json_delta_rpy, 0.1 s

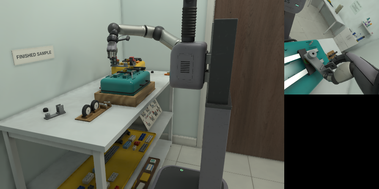R 463 -34 967, 0 -2 -100, -26 96 -2, 21, tips 13 23 104, 20 56 105, 5 56 105, -9 36 47. Base. Camera -92 1019 1153, 33 -89 -31, -94 -34 -1

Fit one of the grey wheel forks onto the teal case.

{"arm": {"position": {"x": -14.9, "y": 11.9, "z": -0.3}, "rotation": {"roll": -0.2, "pitch": -0.1, "yaw": 8.8}, "grip": 0.07}}
